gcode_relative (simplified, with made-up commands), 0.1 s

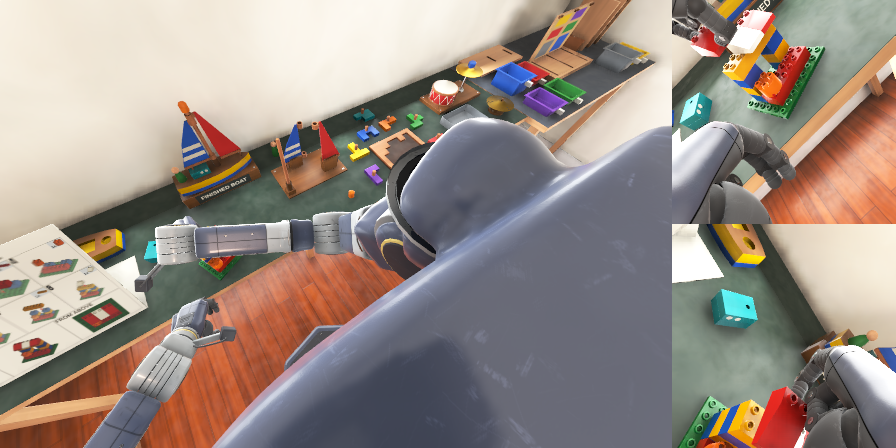R 542 6 119, 6 -16 -98, 99 14 3, 27, tips 17 18 108, 16 75 107, 6 45 63, -10 42 56, -22 42 51. L 379 99 44, 0 0 -100, -91 42 0, 42, tips 15 -18 124, 24 -75 125, 6 -76 125, -10 -41 66, -21 -39 60. Base. Camera 78 -48 725, 34 -37 -87, -73 -68 0

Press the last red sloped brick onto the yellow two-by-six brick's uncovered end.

T1 G91 G1 X-0.3 Y0.3 Z-0.9 A0.0 B0.0 C0.0 S11.2
T2 G91 G1 X0.0 Y0.0 Z0.0 A0.0 B0.0 C0.0 S42.4
